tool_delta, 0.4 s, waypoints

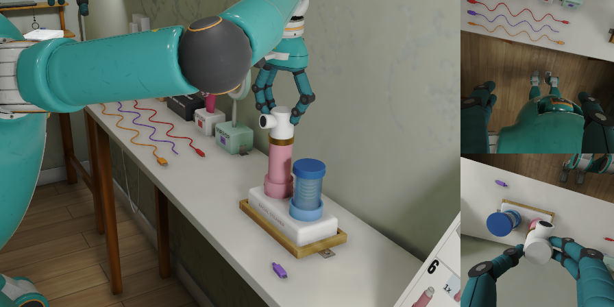R 100 357 950, 1 100 2, -74 0 68, 35, tips 0 -26 145, 12 26 146, -12 26 146. L -340 204 1195, 1 100 0, 61 0 -79, 126, tips 0 75 145, 12 -74 147, -12 -74 147. Camera 572, 0 42 91, 100 -1 0

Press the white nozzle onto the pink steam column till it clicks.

R500500500500502500497t500499500i500500500 L501501500500500500500
